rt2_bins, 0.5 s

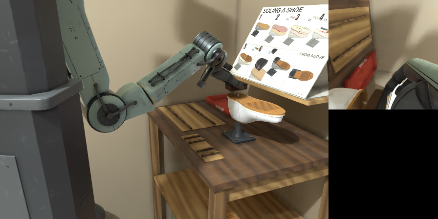R 510 -424 989, 38 -71 -59, 88 47 0, 37, tips 22 18 149, 21 95 150, 8 54 76, -14 51 67. Camera -494 -342 1236, 93 16 -33, 16 -99 -3

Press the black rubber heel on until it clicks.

0 130 125 123 128 132 131 206 128 128 128 128 128 128 128 128 128 128 128 128
